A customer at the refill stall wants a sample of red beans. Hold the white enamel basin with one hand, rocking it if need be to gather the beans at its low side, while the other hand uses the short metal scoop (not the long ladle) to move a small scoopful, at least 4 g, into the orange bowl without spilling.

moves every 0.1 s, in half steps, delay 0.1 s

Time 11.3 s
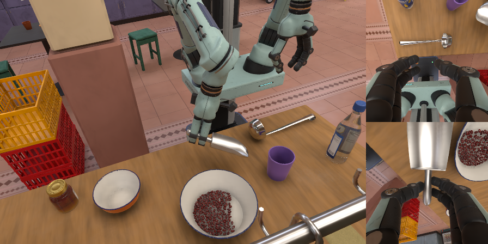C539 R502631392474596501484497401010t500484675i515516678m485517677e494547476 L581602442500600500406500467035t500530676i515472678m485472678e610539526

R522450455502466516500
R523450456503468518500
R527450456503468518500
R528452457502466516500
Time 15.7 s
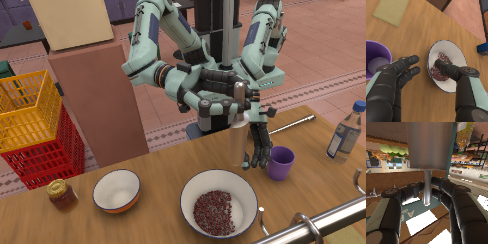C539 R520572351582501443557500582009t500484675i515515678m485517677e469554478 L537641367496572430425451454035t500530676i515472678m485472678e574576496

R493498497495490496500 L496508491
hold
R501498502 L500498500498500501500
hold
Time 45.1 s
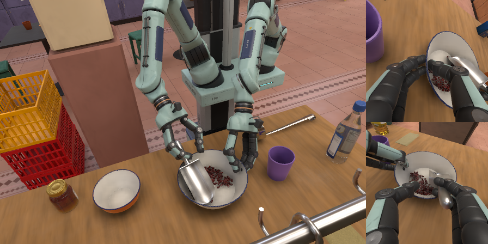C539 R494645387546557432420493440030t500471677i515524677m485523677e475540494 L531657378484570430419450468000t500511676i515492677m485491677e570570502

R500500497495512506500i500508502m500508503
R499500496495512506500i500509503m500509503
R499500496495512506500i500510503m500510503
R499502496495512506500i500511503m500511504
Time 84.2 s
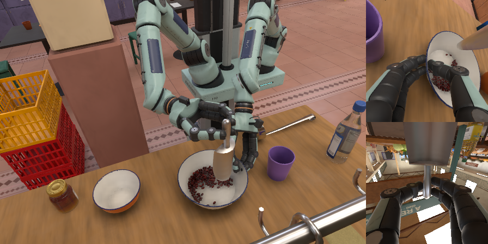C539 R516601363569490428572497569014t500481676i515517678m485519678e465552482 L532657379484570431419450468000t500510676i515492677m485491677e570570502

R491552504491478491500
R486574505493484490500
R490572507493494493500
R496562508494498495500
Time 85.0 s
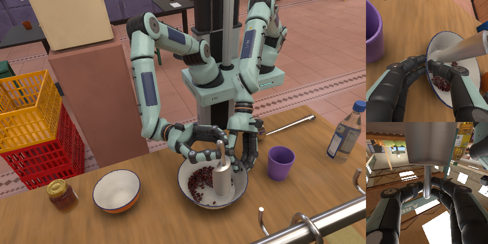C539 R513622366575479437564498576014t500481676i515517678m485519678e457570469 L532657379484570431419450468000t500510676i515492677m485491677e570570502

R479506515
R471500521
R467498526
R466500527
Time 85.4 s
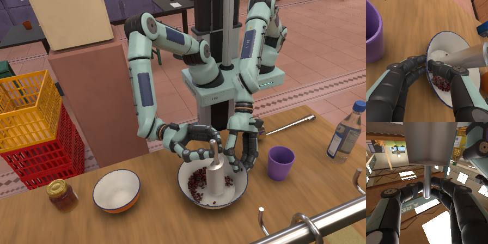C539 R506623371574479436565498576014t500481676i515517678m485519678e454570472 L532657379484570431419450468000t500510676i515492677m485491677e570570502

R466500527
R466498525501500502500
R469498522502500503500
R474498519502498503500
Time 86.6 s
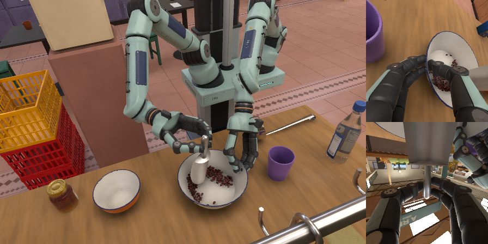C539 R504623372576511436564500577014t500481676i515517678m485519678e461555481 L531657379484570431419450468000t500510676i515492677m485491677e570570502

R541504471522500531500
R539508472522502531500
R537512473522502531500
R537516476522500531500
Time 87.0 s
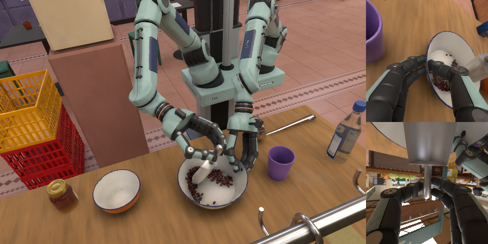C539 R512625366571537440564502577014t500481676i515517678m485519678e469551481 L532657379484570431419450468000t500510676i515492677m485491677e570570502

R536520474522500531500
R533524474522502531500
R531524478521502529500
R521508488518502524500
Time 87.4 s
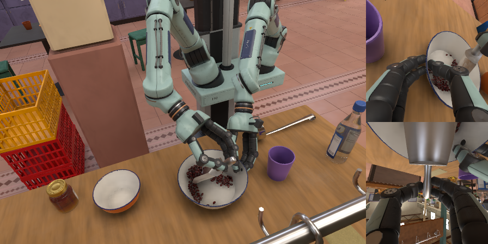C539 R520631360559562449564503577014t500481676i515517678m485519678e480550477 L532657378484570431419450468000t500510676i515492677m485491677e570570502

R508488494514502519500
R505472496513500518500
R513468493513500518500
R524472485516500523500
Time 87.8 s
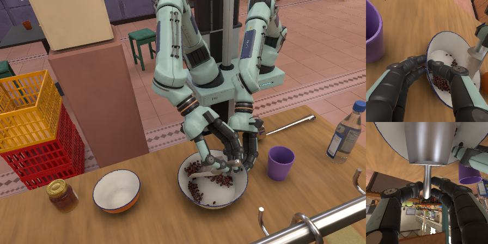C539 R521627359552572454563504577014t500481676i515517678m485519678e487549476 L532657378484570431419450468000t500510676i515492677m485491677e570570502

R531482478520500528500
R534496475522500531500 Lt500473484i500521489
R532508477523500532500
R528520480523500532500
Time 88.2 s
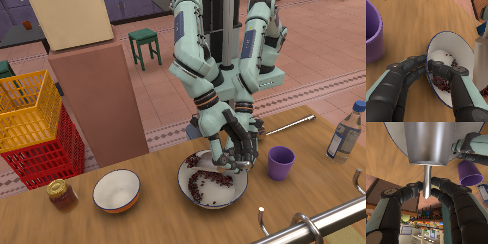C539 R526626355535587466562505578014t500481676i515517678m485519678e502555467 L532657379484570431419450468000t500510676i515492677m485491677e570570502

R526528481523500532500
R521536485521500529500
R517538490519500526500
R511534495514500519500
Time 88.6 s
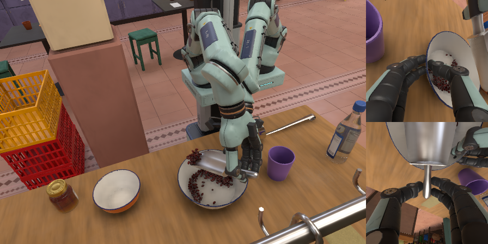C539 R530633352516597480561506579014t500481676i515517678m485519678e514571455 L532657379484570431419450468000t500510676i515492677m485491677e570570502

R505518496507500510500
Rt500527487i500474487m500475490
hold
R501500502501500502500
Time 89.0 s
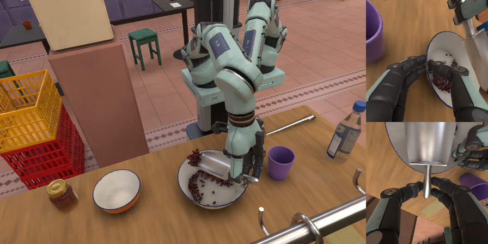C539 R531635352512598483561506579014t500481676i515517678m485519678e516576452 L532657379484570431419450468000t500510676i515492677m485491677e570570502

hold
hold
hold
hold
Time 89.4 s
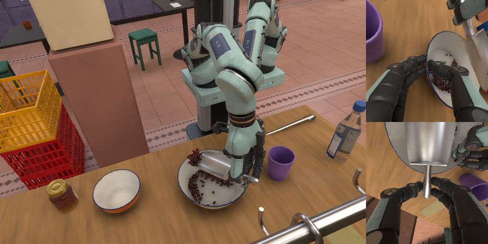C539 R531635352511598483561507579014t500481676i515517678m485519678e516576452 L532657379484570431419450468000t500510676i515492677m485491677e570570502

R490494497499502498500
R479490491496504495500
R462484485493506493500
R450482482490508493500
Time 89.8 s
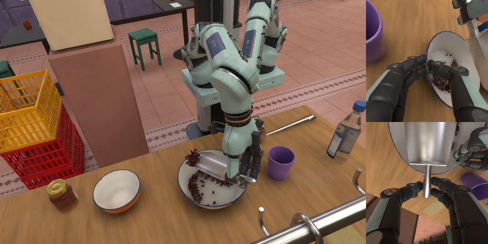C539 R526633349514597479564507577014t500481676i515517678m485519678e513575452 L532657378484570431419450468000t500511676i515492677m485491677e570570502

R439476480489510491500
R432474478486510488500
R429472477486510488500
R428472478486512488500e448482513
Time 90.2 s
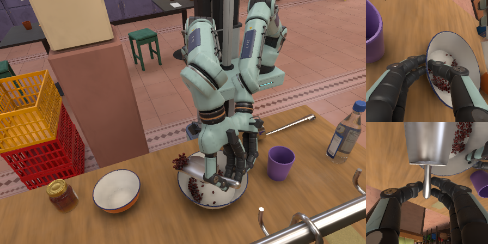C539 R513628345520593470569508572014t500481676i515517678m485519678e504571454 L532657379484570431419450468000t500510676i515492677m485491677e570570502

R428474478486512488500
R426474480485510489500
R427474481485510489500
R425474482486512488500
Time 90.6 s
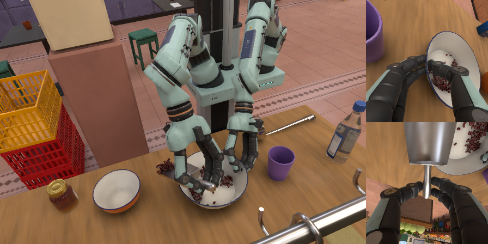C539 R498623340525587459576509565014t500481676i515517678m485519678e494568457 L532657379484570431419450468000t500511676i515492677m485491677e570570502

R424474483486512488500
R424474483486512488500
R423476486486510488500
R422478487485510489500
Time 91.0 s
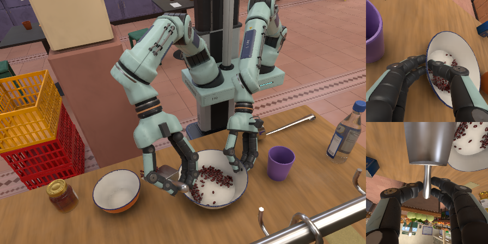C539 R482617336529580448581507557014t500481676i515517678m485519678e484569458 L532657379484570431419450468000t500511676i515492677m485491677e570570502

R422478487485512489500
R423476489486512488500
R421478490486512488500
R423482492486510488500
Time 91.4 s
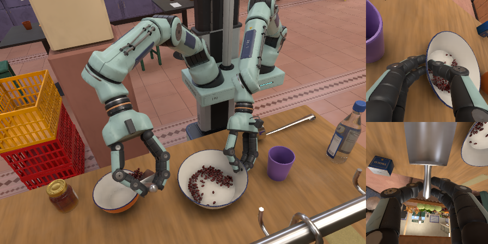C539 R463612333531570436587505549014t500481676i515517678m485519678e475570460 L532657378484570431419450468000t500510676i515492677m485491677e570570502

R430482492487510489500
R436484494489510491500
R452488495490508493500
R466490497494504495500
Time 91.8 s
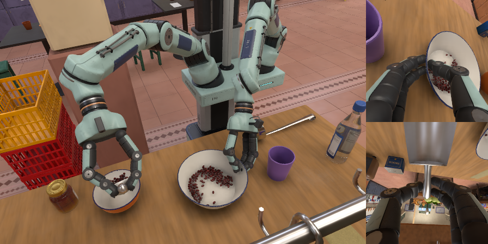C539 R452609332532564430590503544014t500481676i515517678m485519678e468573461 L532657379484570431419450468000t500510676i515492677m485491677e570570502

R483496500496502498500
hold
hold
hold
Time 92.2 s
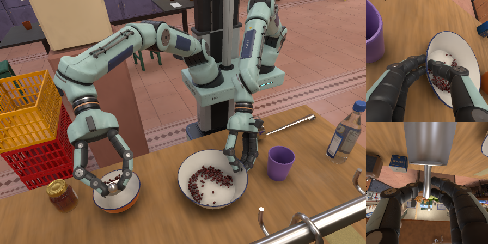C539 R449609332532562428590503543014t500481676i515517678m485519678e467573461 L532657379484570431419450468000t500510676i515492677m485491677e570570502

R500500500
hold
hold
R492500503498500494500
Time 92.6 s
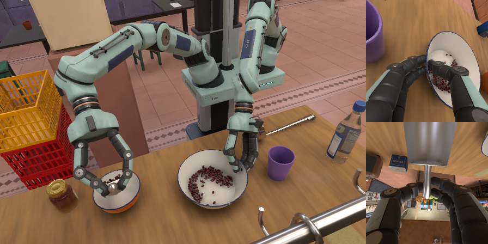C539 R449609332532562428590503543014t500481676i515517678m485519678e467573461 L532657379484570431419450468000t500510676i515492677m485491677e570570502

R486500508495500486500
R473504514489502478500
R466504517484502472500
R458504520483502470500e445504533
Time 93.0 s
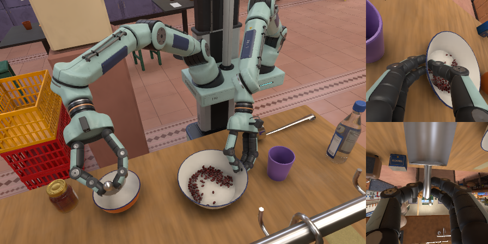C539 R444609335541549423590491542014t500481676i515517678m485519678e460573465 L532657379484570431419450468000t500510676i515492677m485491677e570570502

R456506522483502470500e445510530
R459506522482504471500
R461506521483506473500
R459506522486506473500
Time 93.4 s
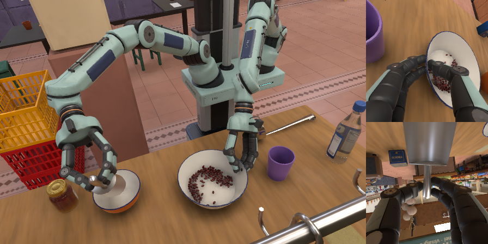C539 R436610338545532417589479541014t500481676i515517678m485519678e450574471 L532657379484570431419450468000t500511676i515492677m485491677e570570502

R458508523487504475500
R459512525485506476500
R462512525485506476500
R463510527485508476500
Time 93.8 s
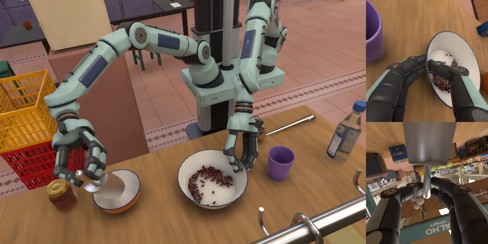C539 R427612343546515412586467539014t500481676i515517678m485519678e443577475 L532657379484570431419450468000t500511676i515492677m485491677e570570502

R464510529484508477500
R465510530483510480500
R465512530483510480500
R469514532483510480500
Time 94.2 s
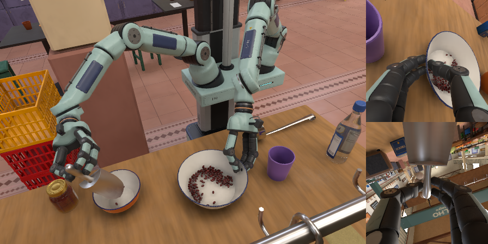C539 R419614349541498409583459538014t500481676i515517678m485519678e437579480 L532657379484570431419450468000t500511676i515492677m485491677e570570502

R469518532483510480500
R472516533483510480500
R472516533482510481500
R474514536481510484500
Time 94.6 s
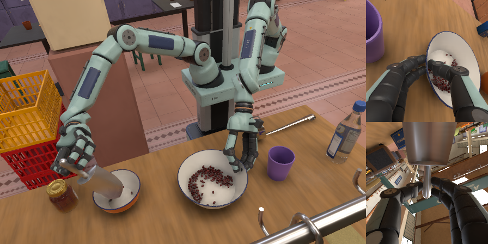C539 R413617356532481407580452537014t500481676i515516677m485519678e431583484 L532657379484570431419450468000t500511676i515492677m485491677e570570502

R479514540479512485500
R483512542477512485500
R486510542475514486500
R486512542475514486500
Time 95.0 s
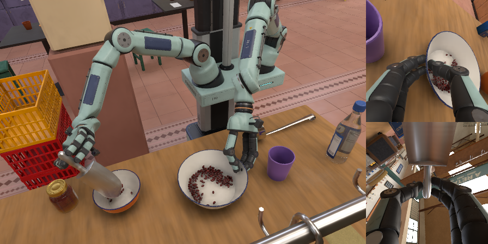C539 R408619365520464409578450537014t500481676i515516677m485519678e426587489 L532657378484570431419450468000t500510676i515492677m485491677e570570502

R489514543476514488500
R490516541476512488500
R493516537477512489500
R494514529481510491500
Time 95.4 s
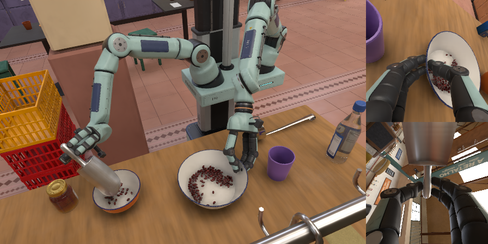C539 R405622375506447415577449537014t500481676i515516677m485519678e420595492 L531657379484570431419450468000t500510676i515492677m485491677e570570502

R498510521485506493500
hold
R500500503496502498500
R500498500
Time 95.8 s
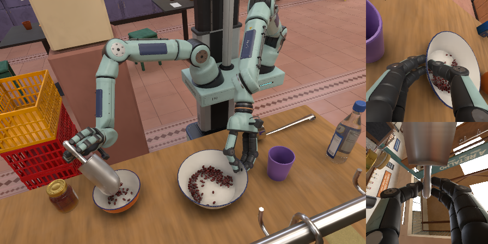C539 R405623377503443418577449538014t500481676i515516677m485519678e418599493 L532657379484570431419450468000t500511676i515492677m485491677e570570502

hold
hold
Lm500521490
hold
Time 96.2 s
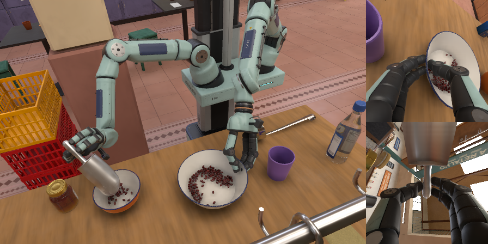C539 R405623377502443418577449538014t500481676i515516677m485519678e418599493 L532657379484570431419450468000t500511676i515492677m485491677e570570502

hold
R502492496502498503500
R505484489507494507500
R510470480514492512500
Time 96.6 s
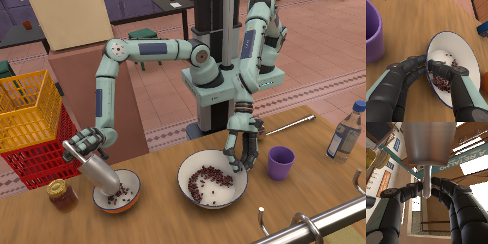C539 R405622376505445417578450538014t500481676i515516677m485519678e419597493 L532657379484570431419450468000t500511676i515492677m485491677e570570502

R516462471520490518500
R520456466525488521500
R520456463528488524500
R522458462528488524500
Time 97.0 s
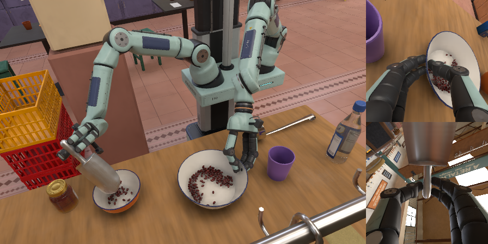C539 R410613367522464409582457537014t500481676i515516677m485519678e426583491 L532657379484570431419450468000t500511676i515492677m485491677e570570502

R525462462528488524500
R526466461529488523500
R529468462529488523500
R531472461528488522500
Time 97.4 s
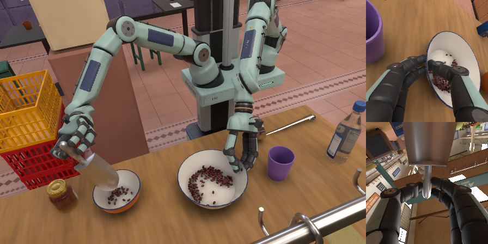C539 R416607359535487407586464537014t500481676i515516677m485519678e434573488 L532657379484570431419450468000t500511676i515492677m485491677e570570502

R532474462526488523500
R535478463528488524500
R539482465528488524500
R552486470526490523500
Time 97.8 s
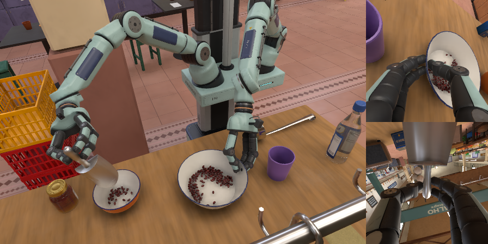C539 R423604352543509410587471539014t500481676i515516677m485519678e441569484 L532657379484570431419450468000t500511676i515492677m485491677e570570502

R570490477522490521500
R589494483521490519500
R601500489520490520500
R607500491520492520500
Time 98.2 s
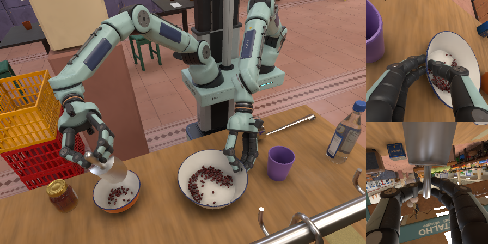C539 R440604348546529416588478541014t500481676i515516677m485519678e451562481 L532657378484570431419450468000t500511676i515492677m485491677e570570502

R609502493518492519500
R610504495518490519500t500527488m500475489
R608508496518490519500
R608510496518490519500
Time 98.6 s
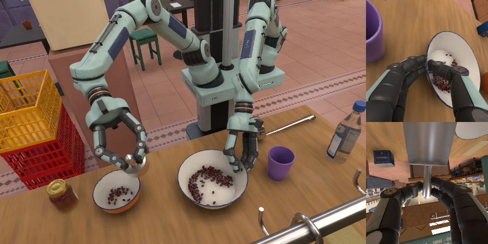C539 R466606347547547425588485545014t500481676i515516677m485519678e462555481 L532657379484570431419450468000t500511676i515492677m485491677e570570502

R609516497520492520500
R609522497520492520500e549486486
R608526499518490519500
R604532501518490519500
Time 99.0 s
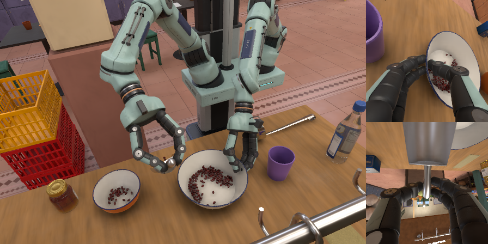C539 R489612347544563436586491550014t500481676i515516677m485519678e473552478 L532657379484570431419450468000t500511676i515492677m485491677e570570502

R604532501520490520500
R604534501520490520500
R600538502517490520500
R587542504517492520500
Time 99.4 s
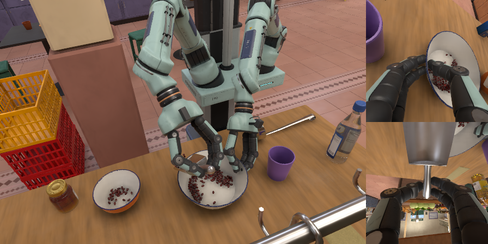C539 R510620347538576447583497555014t500481676i515516677m485519678e486552472 L532657379484570431419450468000t500511676i515492677m485491677e570570502

R572546504516492518500
R558552502515492517500e561522468
R544556500513494515500e564524469
R537554500512494513500e556526472
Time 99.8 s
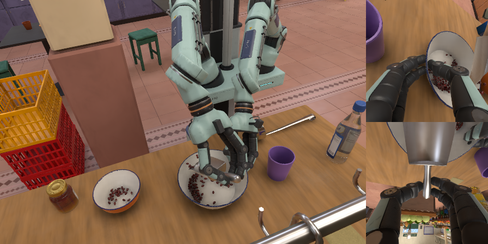C539 R521631348531585458581501559014t500481676i515516677m485519678e499556466 L532657379484570431419450468000t500511676i515492677m485491677e570570502

R533554501511494512500
R524550502507496510500
R516542501505498506500
R508534501
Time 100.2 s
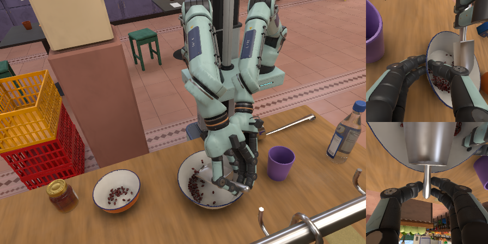C539 R526640348527589462579502561014t500481676i515516677m485519678e506561462 L532657379484570431419450468000t500511676i515492677m485491677e570570502

R500530500501500502500
R498526501
R500518500e514506495
R501510502
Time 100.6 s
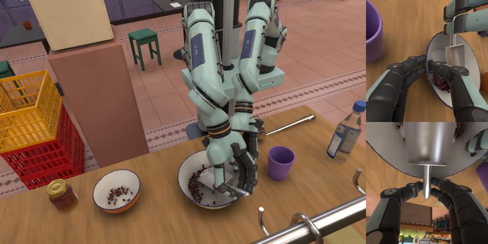C539 R526646348526589463579502561014t500481676i515516677m485519678e508562460 L532657379484570431419450468000t500511676i515492677m485491677e570570502

hold
hold
R500498500
hold
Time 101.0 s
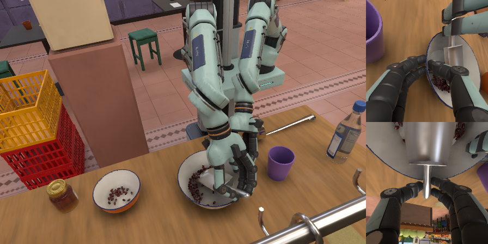C539 R526646348526589463579502561014t500481676i515516677m485519678e508562460 L532657379484570431419450468000t500511676i515492677m485491677e570570502

hold
hold
hold
hold
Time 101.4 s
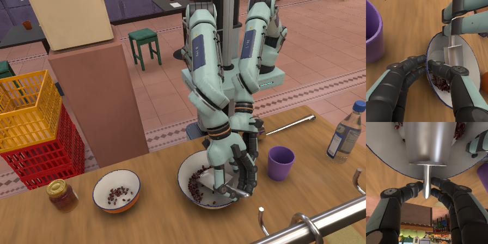C539 R526646348526589463579502561014t500481676i515516677m485519678e508563460 L532657379484570431419450468000t500511676i515492677m485491677e570570502

hold
hold
hold
hold
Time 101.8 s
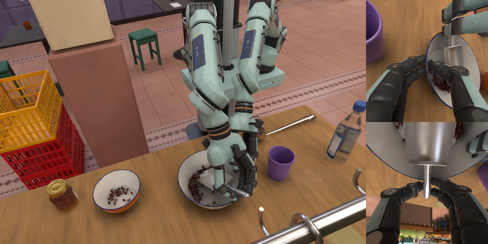C539 R526646348526589463579502561014t500481676i515516677m485519678e508563460 L532657379484570431419450468000t500511676i515492677m485491677e570570502

hold
Rt500525489i500477489m500477490
Rt500511496i500489496m500489496
Rt500499500i500500501m500500501
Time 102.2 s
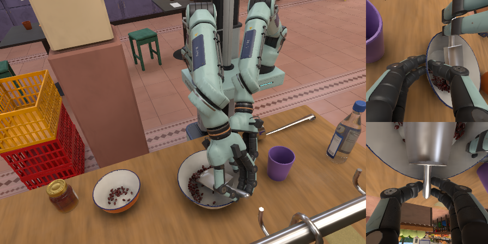C539 R526646348526589463579502561015t500480677i515517678m485519678e508563460 L532657379484570431419450468000t500511676i515492677m485491677e570570502

Ri500501500m500501500
hold
Rt500500499i500501499m500501499
Rt500499499i500502499m500502499
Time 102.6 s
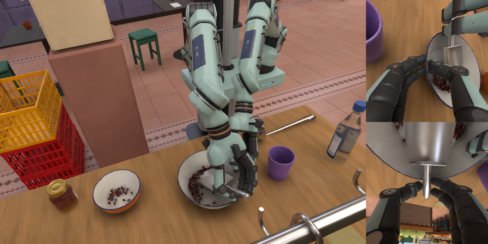C539 R526646348526589463579502561019t500478677i515518678m485521678e508563460 L532657379484570431419450468000t500511676i515492677m485491677e570570502

Rt500495500i500506500m500505500
Rt500491500i500510500m500509500
Rt500489500i500512500m500510500
Rt500489500i500515501m500511500
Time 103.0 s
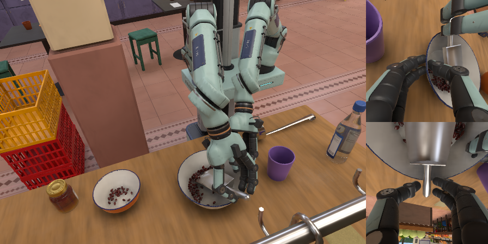C539 R526646348526589463579502561034t500470677i515526677m485528678e508562460 L532657379484570431419450468000t500511676i515492677m485491677e570570502

Rt500489500i500518501m500511500
Rt500491500i500519501m500509500
Ri500518500m500506500
Ri500515500
